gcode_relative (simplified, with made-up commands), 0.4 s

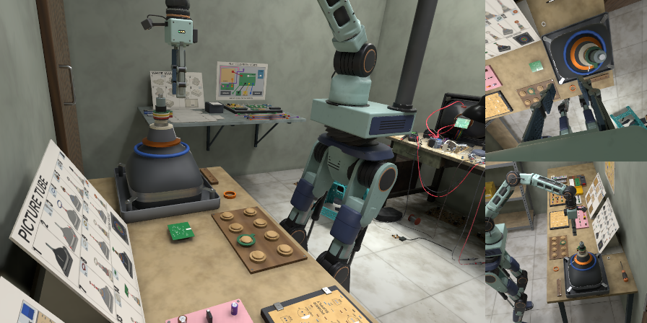R 606 -94 363, 0 0 -100, -8 -100 0, 55. Base. Camera 857 801 480, -44 -83 -34, -89 45 6

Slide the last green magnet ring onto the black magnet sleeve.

G91 G1 X-23.8 Y73.3 Z-56.6 A0.4 B-0.1 C9.8 S55.1
